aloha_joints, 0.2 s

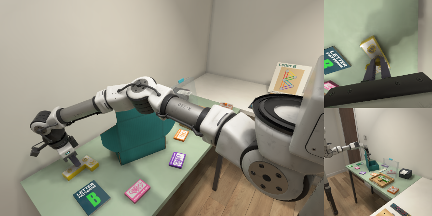R joints 9 96 -117 56 -77 81 143, 873 132 44, -3 -21 -98, 99 -17 0, 15. Torso joints 663. Base. Camera 255 317 599, 55 -67 -50, -78 -62 -2
[0.159, 1.672, -2.042, 0.969, -1.342, 1.420, 2.501, 0.13, 0.663, 0.000, 0.000, 0.000]

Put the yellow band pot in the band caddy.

[0.164, 1.687, -2.036, 0.978, -1.336, 1.430, 2.502, 0.00, 0.663, 0.000, 0.000, 0.000]
